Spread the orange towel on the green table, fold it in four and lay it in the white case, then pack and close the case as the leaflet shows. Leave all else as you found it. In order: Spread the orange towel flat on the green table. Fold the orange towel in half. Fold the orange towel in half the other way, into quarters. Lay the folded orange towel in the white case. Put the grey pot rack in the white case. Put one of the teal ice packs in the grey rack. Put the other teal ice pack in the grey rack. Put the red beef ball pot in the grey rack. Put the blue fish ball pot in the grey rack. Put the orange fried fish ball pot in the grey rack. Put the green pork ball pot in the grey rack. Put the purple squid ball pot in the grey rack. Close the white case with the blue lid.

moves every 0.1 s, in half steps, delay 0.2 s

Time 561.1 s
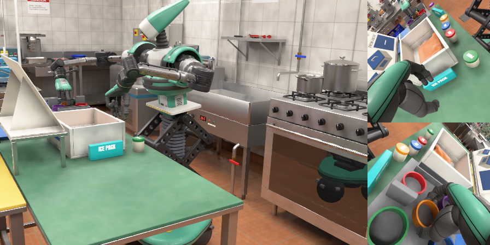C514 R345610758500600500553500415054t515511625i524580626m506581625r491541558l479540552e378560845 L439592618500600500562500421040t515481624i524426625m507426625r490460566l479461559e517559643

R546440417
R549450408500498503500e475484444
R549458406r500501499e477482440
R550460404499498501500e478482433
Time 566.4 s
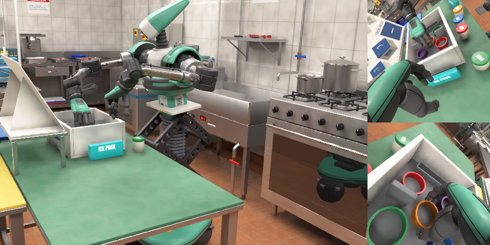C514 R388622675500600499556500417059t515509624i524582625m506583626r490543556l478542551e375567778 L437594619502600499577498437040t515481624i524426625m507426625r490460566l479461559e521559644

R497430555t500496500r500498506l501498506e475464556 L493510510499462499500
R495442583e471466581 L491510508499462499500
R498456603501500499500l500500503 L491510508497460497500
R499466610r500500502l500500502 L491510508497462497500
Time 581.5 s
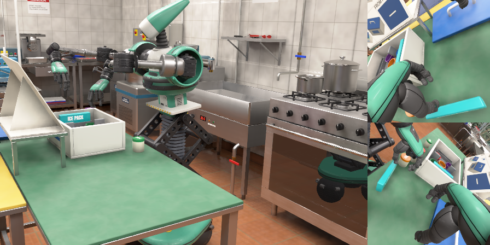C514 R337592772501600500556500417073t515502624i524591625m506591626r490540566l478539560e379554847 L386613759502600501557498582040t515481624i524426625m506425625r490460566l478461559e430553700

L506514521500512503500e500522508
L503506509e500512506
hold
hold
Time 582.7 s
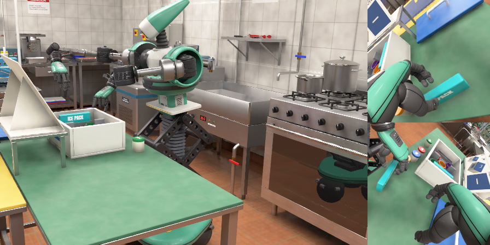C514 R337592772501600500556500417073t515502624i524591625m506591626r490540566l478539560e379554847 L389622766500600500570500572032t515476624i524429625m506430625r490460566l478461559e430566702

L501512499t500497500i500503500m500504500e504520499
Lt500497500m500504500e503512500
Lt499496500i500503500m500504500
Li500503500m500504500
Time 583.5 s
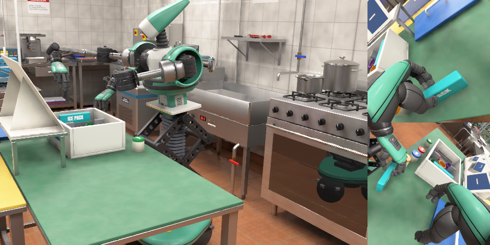C514 R337592772501600500556500417073t515502624i524591625m506591626r490540566l478539560e379554847 L389626766500600500570500572021t515473625i524436625m506437625r490460566l478461559e431571703

Li500506500
Lt500492498i499504498m500503499r500500499
Lt501484496i499506498m500506498r500500497l501499498
Lt502478493i498509496m500509496
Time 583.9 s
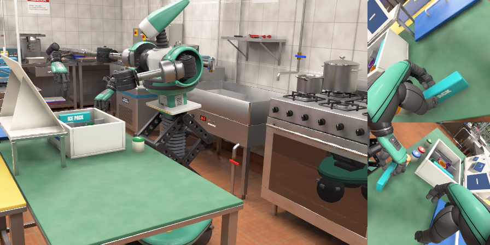C514 R337592772501600500556500417073t515502624i524591625m506591626r490540566l478539560e379554847 L389626766500600500570500572021t515474624i524439626m506436625r490460566l478461559e431571703

L501498501t502481494m500507497r500500497l501499497
L500488500500502500500t502481494i498511496m500508497r500500497
L500474500501506499500r500500497l500500498
L500448500501512499500r500500497l500500498
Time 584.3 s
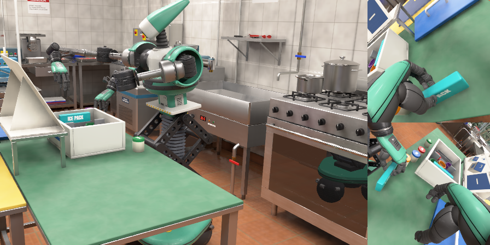C514 R337592772501600500556500417073t515502624i524591625m506591626r490540566l478539560e379554847 L389626766500600500570500572017t515470624i523439625m506438624r490460563l479460557e431571703

L500424500500518497500
L499404499500522497500r500499497l500499498e495438480
L499396496500526497500e497404473
L501396486500530497500t503481494l500499498e509384459
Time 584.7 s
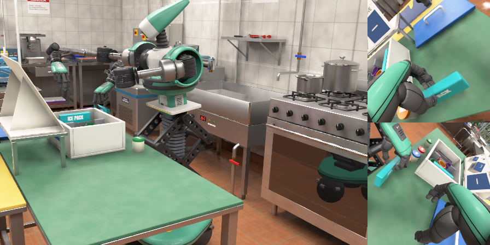C514 R337592772501600500556500417073t515502624i524591625m506591626r490540566l478539560e379554847 L389614766501600500577499564017t515470624i523439625m507438624r490460560l479460554e431567700

L504402472500534497500r499499498l500499498e523388446
L506418451502536496500e535422429
L511440432502536496500e544466410
L512460416502538496500r500498499e555496397
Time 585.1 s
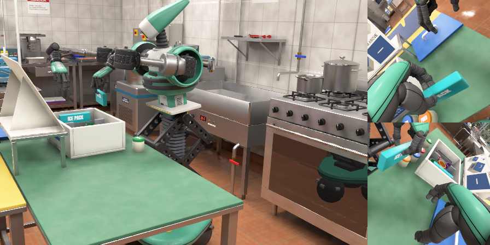C514 R337592772501600500556500417073t515502624i524591625m506591626r490540566l478539560e379554847 L389593762503600500589498545017t515470624i523439625m507438624r490459557l478459552e433545692

L512474407502538496500e565508396
L512478404499536496500e572510404
L512478404499536496500e578514411
L512480404499538496500e582518421
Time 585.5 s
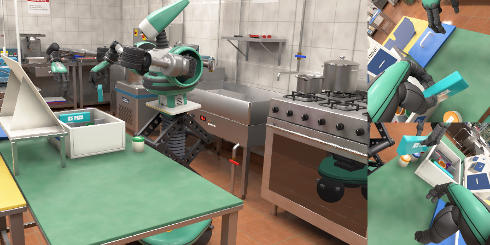C514 R337592772501600500556500417073t515502624i524591625m506591626r490540566l478539560e379555847 L392585744505600500598495519017t515470624i523439625m507438624r490457556l478458551e444542672

L512480404499538496500e585522430
L512482404499538496500e584520441
L512488404499538496500e583520451
L514494403497538497500e579522459
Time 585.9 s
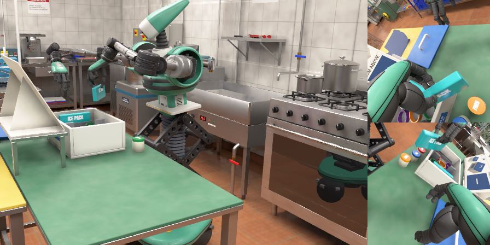C514 R337592772501600500556500417073t515502624i524591625m506591626r490540566l478539560e379555847 L394581724507600497599492492017t515470624i523439625m507438624r490457556l478458551e461546655

L514502400497538497500e576522467
L514512397497538497500
L514520397497536497500
L515528399497536497500
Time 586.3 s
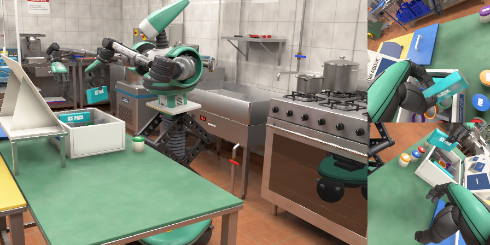C514 R337592772501600500556500417073t515502624i524591625m506591626r490540566l478539560e379555847 L397580702508599493593490466017t515470624i523439625m507438624r490457556l478458551e478550646

L514528397497538497500
L514528397497538497500
L514528397496538498500
L514528397496538498500
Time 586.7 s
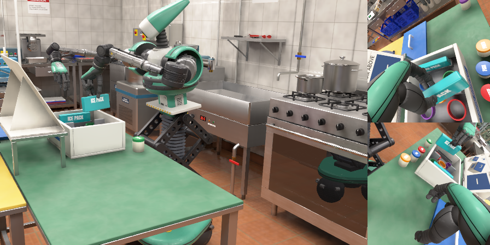C514 R337592772501600500556500417073t515502624i524591625m506591626r490540566l478539560e379554847 L400586680507599490581488442017t515470624i523439625m507438624r490457556l478458551e490556643

L515530402496536498500
L513540420496530498500e503510500
L508548444496522498500e503508500
L505542470499512499500
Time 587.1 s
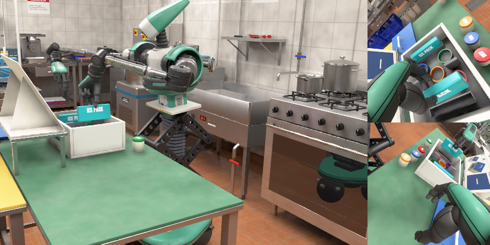C514 R337592772500600500556500417073t515502624i524591625m506591626r490540566l478539560e379554847 L403593659505599486563486424017t515470624i523439625m507438624r490457556l478458551e494559642

L502530490
hold
L501502501
hold
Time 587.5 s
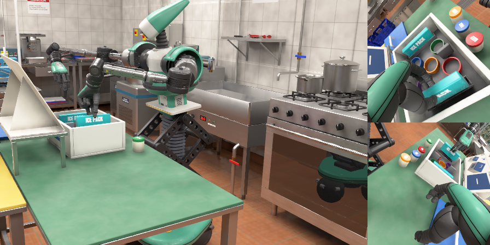C514 R337592772501600500556500417073t515502624i524591625m506591626r490540566l478539560e379554847 L403601653505599485557485419017t515470624i523439625m507438624r490457556l478458551e494561642

hold
L498508504494498500500
L497518506490498501500
L497518506492498500500
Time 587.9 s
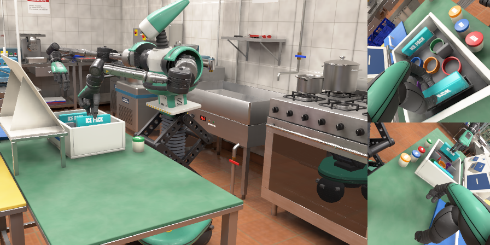C514 R337592772501600500556500417073t515502624i524591625m506591626r490540566l478539560e379554847 L403601653505599484557484420017t515470624i523439625m507438624r490457556l478458551e494561642

L500510503
L503506503501500499500
L506504503503500497500
L503504500503498494500
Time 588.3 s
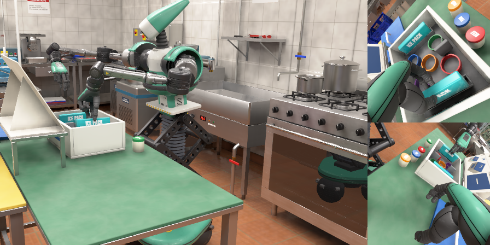C514 R337592772501600500556500417073t515502624i524591625m506591626r490540566l478539560e379554847 L403605654505598480558481421017t515470624i523439625m507438624r490457556l478458551e494562642

L499504499505498493500
L494502503504500496500
L493502504504500502500t504481495i499510497m499508497
L500504497511500509500
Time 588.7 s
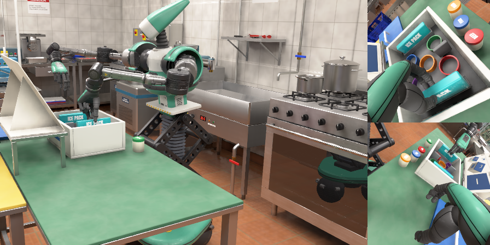C514 R337592772500600500556500417073t515502624i524591625m506591626r490540566l478539560e379554847 L403606654509598483558481421017t515470624i523439625m507438624r490457556l478458551e493563642

L509506489518500513500
L510506488518500513500
L506504492512500508500
L502502496506500503500
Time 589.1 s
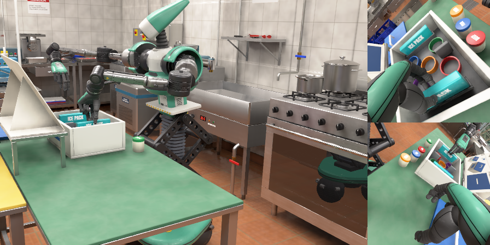C514 R337592772501600500556500417073t515502624i524591625m506591626r490540566l478539560e379554847 L403607653503600492559492420017t516470624i524438626m506438625r490457556l478458551e495564642

hold
hold
hold
hold
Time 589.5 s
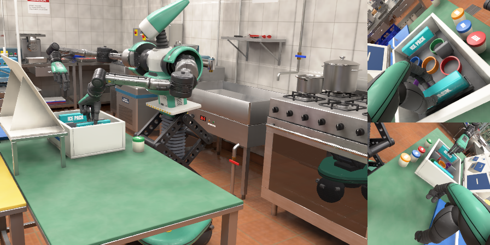C514 R337592772501600500556500417073t515502624i524591625m506591626r490540566l478539560e379554847 L404608653501600496559496419017t516470624i524438626m506438625r490457556l478458551e497565642

hold
L500496503t502482494m499509496
hold
L501498501
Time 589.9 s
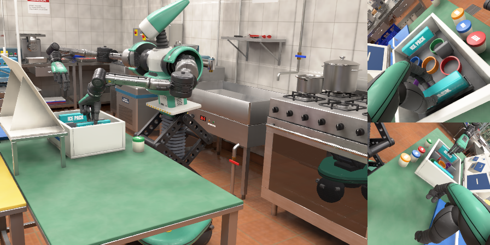C514 R337592772501600500556500417073t515502624i524591625m506591626r490540566l478539560e379554847 L404608653501600495559496419017t516470624i524438626m506438625r490457556l478458551e497565642

L501498501
hold
hold
L503504497504498502500
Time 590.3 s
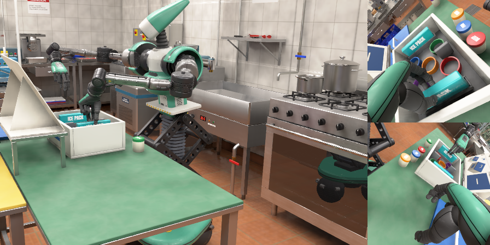C514 R337592772501600500556500417073t515502624i524591625m506591626r490540566l478539560e379554847 L404608653501600495559496419017t515470624i524439626m505438625r490457556l478458551e497565642

L504512496507498505500
L504516496
L501516499
L500510500
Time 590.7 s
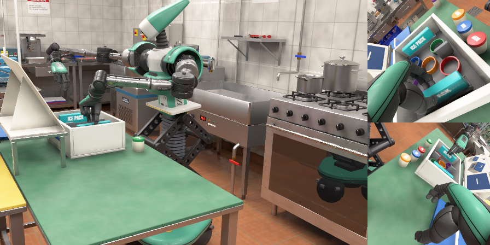C514 R337592772501600500556500417073t515502624i524591625m506591626r490540566l478539560e379554847 L404609652499600498560499420017t515470624i524439626m505438625r490457556l478458551e498566643

hold
hold
hold
R509500492499498501500t500503500i499499500m500499499 Lt501490497i499505498m500504498
R520502484499496501500t500508500i499496500m500497499r500500499l501501498 L501504501500502500500t499500500i500500501m500500501
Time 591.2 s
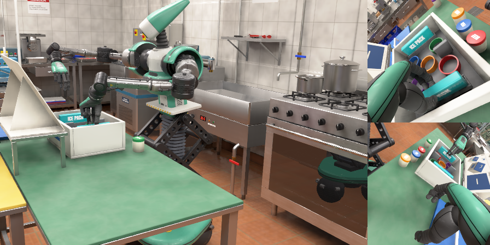C514 R337592772500600500556500417073t515502624i524591625m506591626r490540566l478539560e379554847 L404611652499600498560500420017t515471624i524439626m505439624r490457556l478458551e499567643

R539504469498494504500t500503500i500498500m500499500r499500500l501500500 L501502501t500501500i500499500m500499500
R557504453497490506500t500499500 L500498500t500501500i500498500m500498500
R573506440494488505500i500501500r500500501l500500501 L500488500t500501500i500498500m500497500
R583506434494486505500 L501472499t500502500i500497500m500497500
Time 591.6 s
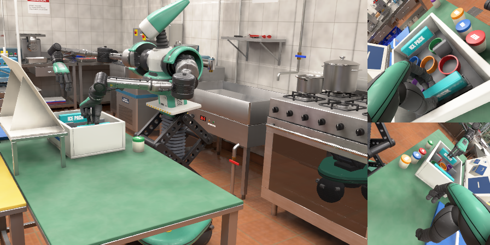C514 R342593768499600499558500419066t515508624i523588625m506589625r490540565l479539559e380555848 L404611652498600498559500419020t515473625i524438626m505438625r490457556l478458551e499567643

R586506431494486505500 L507448496t500508500i500490500m500491501r500502504l500501501
R588506430494486505500e488498481 L516428488t500512500i500485500m500486501l501502505e510472496
R588508430493486507500e487496477 L535418473501498499500t500516500i500482500m501482501r500502507l500501504e523466495
R588506430491486505500 L552418460t500516500i500483500m501482500l500501503
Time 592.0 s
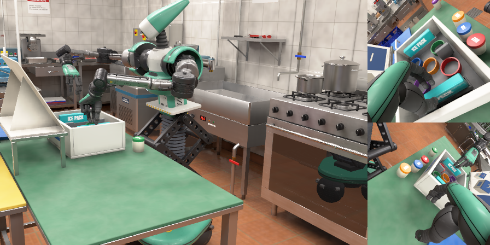C514 R358594755494600496566500425069t515505624i524589625m506590625r490540566l479539560e379556846 L405605652498600498559500419027t515476625i524434626m505433625r490457556l478459551e499565642

R586506431493486504500 L566426450501500499500m501489500r500500504l500500502
R586506431493486504500 L571436445r500500502
R586508431491486505500 L567444449r500500502l501500502
R585508432491486505500e478498438 L558454457501500499500
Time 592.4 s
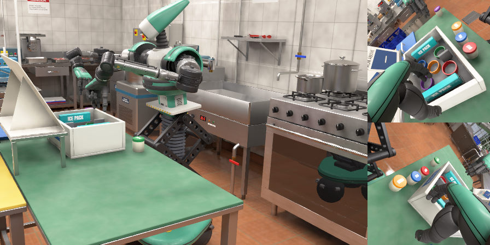C514 R376596739491599490573500432069t515505624i523589625m506590625r490540566l479539560e375556840 L415588645499600499559500420067t515494625i524413626m506412626r490459563l478460556e506559642

R583508431491486505500e478496433 L541478470r500500502l500500502
R583506431491486505500e482498424 L522500482500500497500
R586508431493486504500e485500416 L507508493
R585508430493486504500e488500416 Ll501501501
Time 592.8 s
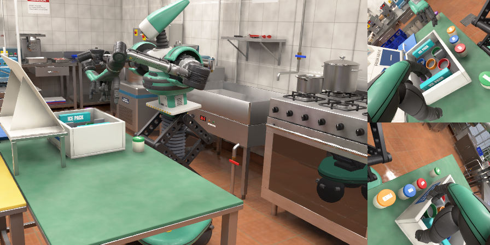C514 R394597724488598484580500440069t515505624i523589625m506590625r490540566l479539560e370556827 L427579636499600500559501419070t515496625i524411626m507411626r490459565l479460558e512557642

R583512431491486505500e493502411
R580516434490486504500e500504412
R573538440491488503500
R558562451494492503500
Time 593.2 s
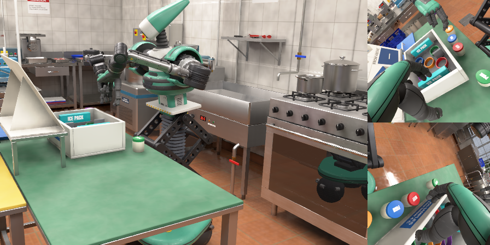C514 R412599709486597478586500449069t515505624i523589625m506590625r490540566l479539560e368556808 L428581635500600500559500419070t515496625i524411626m507411626r490459566l479461560e513557642

R536578472496494501500
R515578486
R503562497
R499540501e500512500
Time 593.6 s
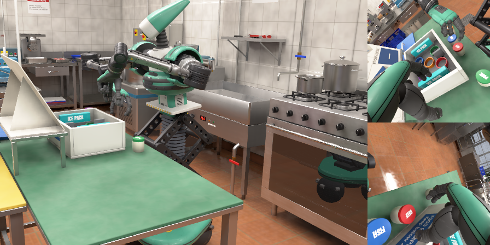C514 R424611699486595473589500455070t515505624i523589625m506590625r490540566l479539560e369561794 L428581635500600500559500419070t515496625i524411626m507411626r490459566l479461560e513556642

R499518501e499502501
R500504500
hold
hold
